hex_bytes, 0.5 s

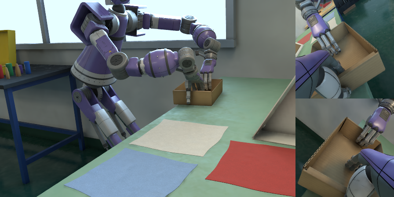R 175 407 1417, -1 100 -7, 45 7 89, 96, tips 15 -12 123, 21 106 124, 4 105 125, -13 107 121. L 267 401 1606, 0 100 -1, 39 1 92, 18, tips 15 -37 122, 20 -69 125, 4 -70 124, -13 -69 121. Base. Camera 1228, -2 27 96, 100 8 0

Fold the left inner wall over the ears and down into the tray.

8037FF80780080080016280080080080080080080380E7F880080080080281F804800800800FFF8008008008068117FF7FD8117F57FE80F7FC800800800
